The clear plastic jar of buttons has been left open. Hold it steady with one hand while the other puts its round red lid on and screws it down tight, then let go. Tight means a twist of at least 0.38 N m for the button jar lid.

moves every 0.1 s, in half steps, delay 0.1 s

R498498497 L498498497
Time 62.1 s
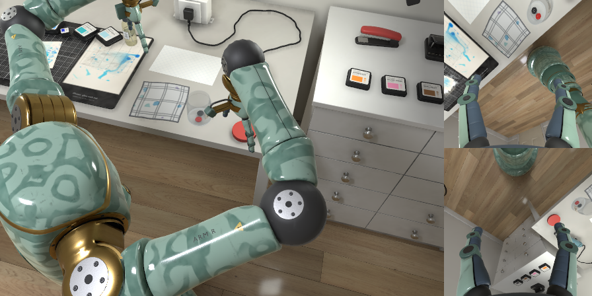C554 R509649365500600500450500587083t500451596i500549597e524616305 L449657444500600500550500413083t500550596i500451597e393634423

R497502502499504503500 L507500496
R495506510497512507500 L519502493
R493510519493520512500 L534506490
R490512525492526517500 L547508489e535476511
R487514528494530520500 L553510487
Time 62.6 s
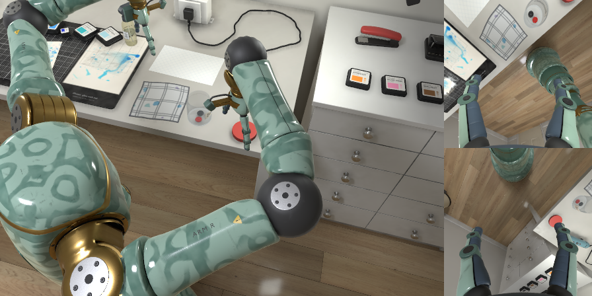C554 R508650369493600496460501592083t500450596i500549597e523617308 L455658443500600500550500413083t500550596i500451597e396631424

R485516529494530520500 L555512486
R486516530494530520500 L553510487
R486516530497530521500 L553510487
R487516528499530520500 L553512487
R487516528499530520500 L552512485
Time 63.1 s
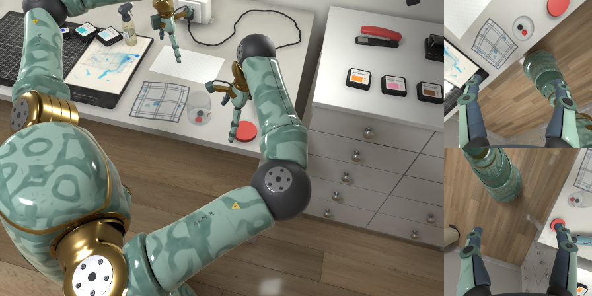C554 R504655378472596497488500599083t500450596i500549597e521622316 L471661440500600500550500413083t500550596i500451597e408625426

R487516528500532522500 L552512485
R485516529502532522500 L553512487
R487516528504530521500e499520513 L553514487
R487516528504530521500e499518513 L553514487
R487518528504530521500 L552514488
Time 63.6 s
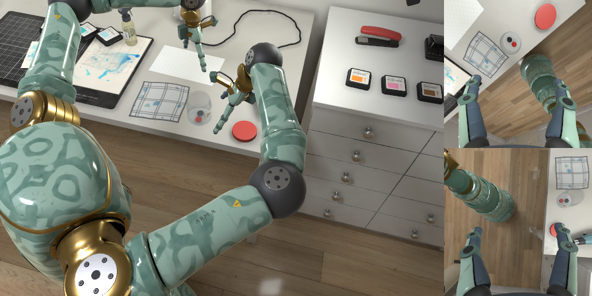C554 R500660387454588508518500598083t500450596i500549597e521628320 L486666437500600500550500413083t500550596i500451597e422621426

R487518528506530520500 L551516486
R487518528507530519500 L551518486
R486518526510530520500 L552516488
R486518526510530520500 L552518488
R487518528509532518500 L551520486
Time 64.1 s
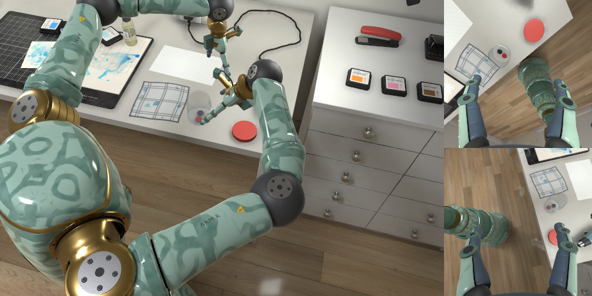C554 R497665396443577529545500589083t500450596i500549597e522635320 L501671435500600500550500413083t500550596i500451597e437621424

R487518528511532517500 L549522487
R487520525514530517500 L547524489
R487520525515530516500e503526493 L546526487
R486520526515530516500e501522494 L543530486
R486518523516528514500 L534532490
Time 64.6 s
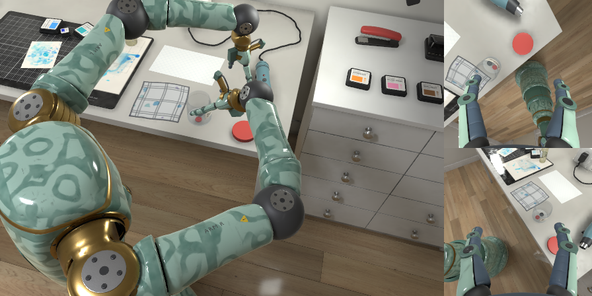C554 R493671405443562554569500572083t500450596i500549597e523643318 L515678432500600500550500413083t500550596i500451597e451625420

R489516519514524510500 L526532493
R491512515510520508500 L516528495
R492510510508514505500 L507522496
R495504503505508504500 L500512496
R497500499 L498504497e508500495
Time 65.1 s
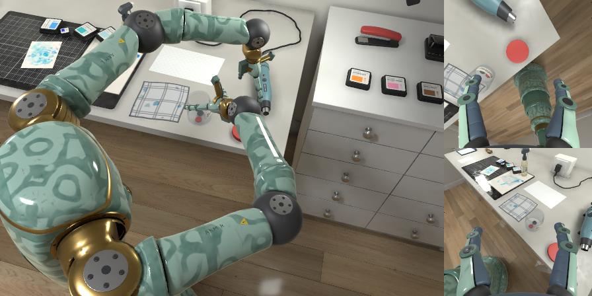C554 R491674410450551570582500558083t500450596i500549597e523647317 L520686431500600500550500413083t500550596i500451597e459631416

hold
hold
hold
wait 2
R498496494 L496496493
L496494493
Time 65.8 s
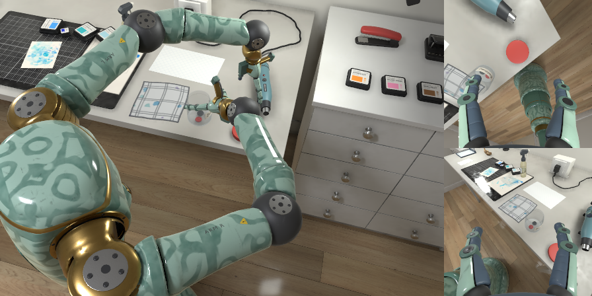C554 R491674410450551570582500557083t500450596i500549597e522647317 L520687431500600500550500413083t500550596i500451597e460630416

L497496495
hold
hold
R498502497e499514503 L498502497e504512500
R498512497e498540501 L498512497e502534503
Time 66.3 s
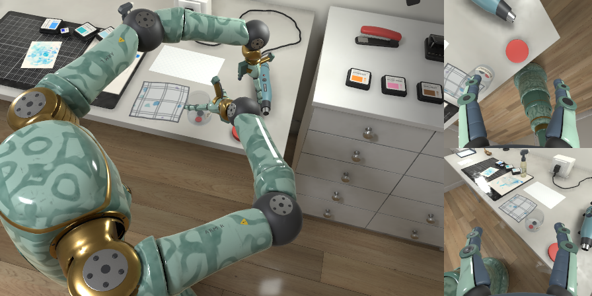C554 R491674410450551570582500557083t500450596i500549597e523647317 L520686431500600500550500413083t500550596i500451597e459630416

R499524498e497566499 L498524497e500558507
R499538498e496580500 L498538497e500572507
R498548497e494586502 L498548497e502578506
R498546497e494578502 L499546498e503574505
R498540497e497568502 L498540497e504564502
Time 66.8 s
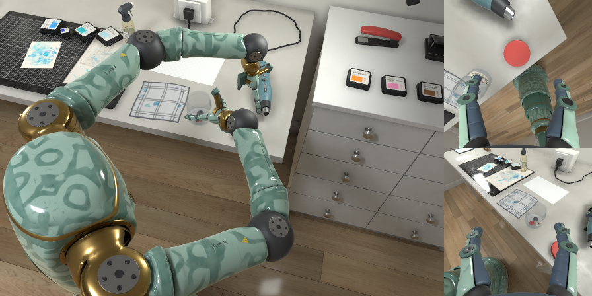C554 R491685410450551570582501557083t500450596i500549597e522664317 L520697431500600500550500413083t500550596i500451597e458645418

R498536497e498562504 L498536497e504558502
R499540498e498564504 L498538497e504560502
R499542498e496566505 L498542497e506564501
R498538497e498562504 L498538497e506562501
R498536497e498562504 L498538497e506562501
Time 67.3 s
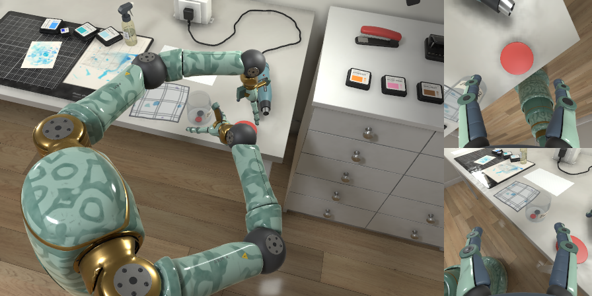C554 R491696410450551570582501557083t500450596i500549597e521682318 L520708431500600500550500413083t500550596i500451597e457662420

R498540497e493568504 L498540497e506568501
R498536497e492566505 L498536497e507568500
R498524497e495558508 L498522497e507560500
R500510496e493540507 L500508496e508544497
Re493520504 Le508522495
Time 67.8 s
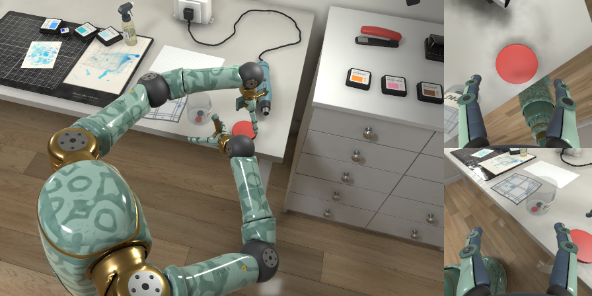C554 R491706410450551570582501557083t500450596i500549597e520699319 L520718431500600500550500413083t500550596i500451597e457680422

hold
hold
R499500498
hold
R497504502503506501500 L496508498
R495508508507512503500 L496522498
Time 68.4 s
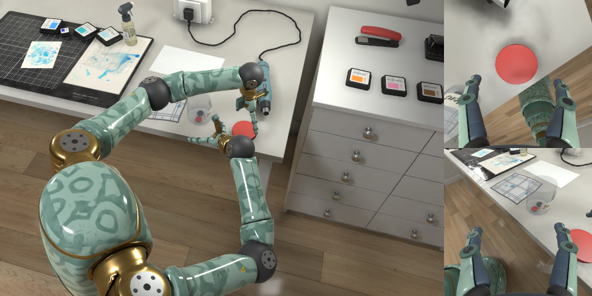C554 R491706410451551571582500557083t500450596i500549597e519701319 L520718430500600500550500413083t500550596i500451597e458682421

R491512513510516505500 L496534498
R490518518514522507500 L496538498
R490522521517526508500 L496534498502500499500
R490522521517526508500 L496528498t500499500i500502500
R489522519517526508500 L499520498t500495500i500505500
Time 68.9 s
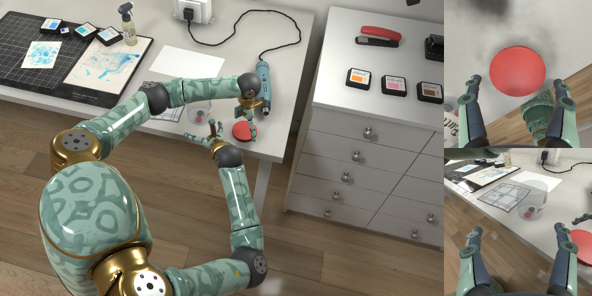C554 R489710416463538585592500540083t500450596i500549597e515708319 L519727431500600500550500413083t500550596i500451597e456687421

R490522518518526505500 L499514498i500505500
R490522518519526504500 L498508497t500495500i500504500
R490524518518526503500 Lt500496500i500504500
R491522515516524502500 Lt500496500i500504500
R491520513513522501500 Li500504500
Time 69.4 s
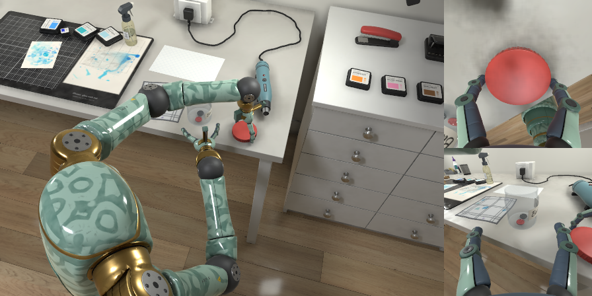C554 R487717422484522596599500516083t500450596i500549597e501721319 L519730431500600500550500413073t500542597i500458597e456688420

R494516509512516500500 Li500502500
R496512505510512501500 Lt500489502i500519501
R497506502 Lt500470499i500544492
Lt500456490i500559474
R499498498500502500500 Lt500455488i500559471
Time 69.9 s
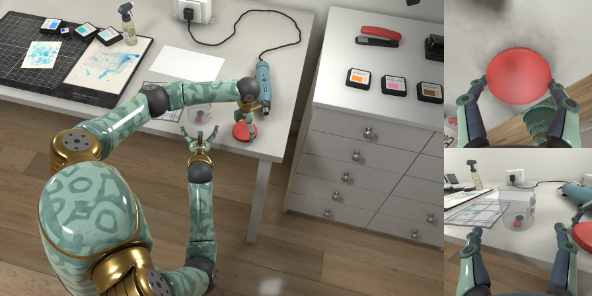C554 R486720424495514599600500505083t500450596i500549597e489728320 L519730431500600500550500413067t500540597i500462597e456688420

Lt500455486i500558469
hold
hold
L499484498500494500500
L496464498500484500500
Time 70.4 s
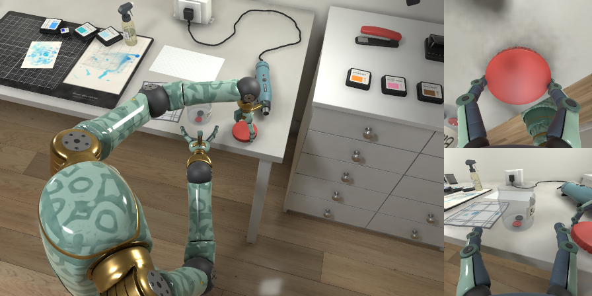C554 R486720424496514599600500504083t500450596i500549597e488728320 L519730431500600500551500414067t500539597i500462597e456688420

L487442501500476500500
L475426506500468500500
R499502513 L463426512500462500500
R497506535 L450434518500462500500
R495508555500498500500 L439444523500464500500e453478523
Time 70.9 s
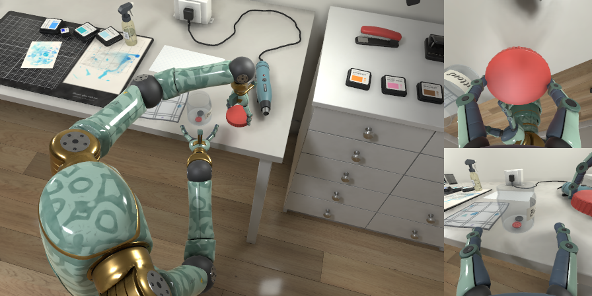C554 R486721427496514599600500504083t500450596i500549597e488727321 L513713433500600500573500431067t500539597i500462597e452683424

R494508565 L429456527500462500500e441480523
R496504560 L426472529500462500500
R495500548t500501500i500498500 L421484529500464500500
R497500533t500505500i500495500 L430494524499468503500
R499498520 L444502520499474503500
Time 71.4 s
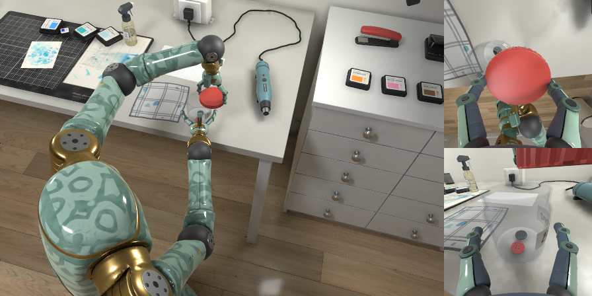C554 R485723443495514599600500505083t500451597i500548597e487717335 L493705442500600500592500460067t500539597i500462597e435679430

R499498510t500504500i500496500 L459508514500480500500
Rt500504500i500496500 L472510508502486499500
Rt500504500i500496500 L483506504500492500500
Ri500496500
Rt500510502i500483502
